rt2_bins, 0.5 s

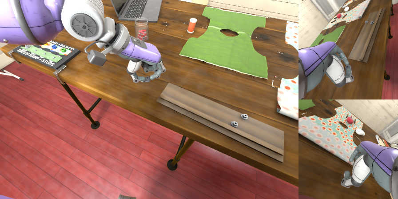R 297 -550 81, 0 -1 -100, 93 -36 0, 19, tips 17 23 106, 17 71 108, 6 43 74, -10 40 66. L 460 75 51, 2 -4 -100, -47 88 -5, 5, tips 18 -32 107, 19 -60 108, 7 -44 66, -10 -42 59. Base. Head 11 55. Camera 182 15 355, 56 11 -82, 20 -98 0

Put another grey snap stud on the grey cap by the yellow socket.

0 128 128 128 128 128 128 204 128 128 128 128 128 128 128 128 128 128 128 128 147 218 128 128 128 186 255 128 128 128 128 128 128 128 128 128 128 128 128 128 128 128 128 128
